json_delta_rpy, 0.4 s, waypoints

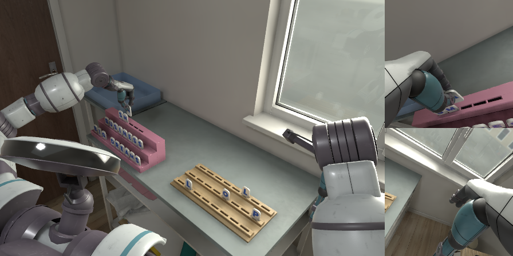R 379 -579 1248, 1 0 -100, 87 -50 1, 119, tips 21 -14 152, 30 130 154, 6 130 155. L 862 346 1047, 10 -2 -99, -98 15 -10, 0, tips 22 -47 152, 25 -67 155, 9 -56 79. Camera -183 -473 1738, 77 34 -53, 41 -91 1

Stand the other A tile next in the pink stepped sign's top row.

{"right": {"position": {"x": -0.2, "y": -0.3, "z": 0.1}, "rotation": {"roll": 0.0, "pitch": 0.0, "yaw": -0.1}, "thumb": {"thumb_x": -0.1, "thumb_y": 0.1, "thumb_z": 0.0}, "index": {"index_x": 0.0, "index_y": -0.1, "index_z": 0.0}, "middle": {"middle_x": -0.1, "middle_y": 0.0, "middle_z": 0.0}}, "left": {"position": {"x": 1.6, "y": -1.9, "z": -48.3}, "rotation": {"roll": -0.1, "pitch": 0.3, "yaw": -0.5}, "thumb": {"thumb_x": 2.7, "thumb_y": -15.1, "thumb_z": -5.1}, "index": {"index_x": 2.3, "index_y": 15.1, "index_z": -5.7}, "middle": {"middle_x": 0.0, "middle_y": -0.1, "middle_z": 0.0}}}
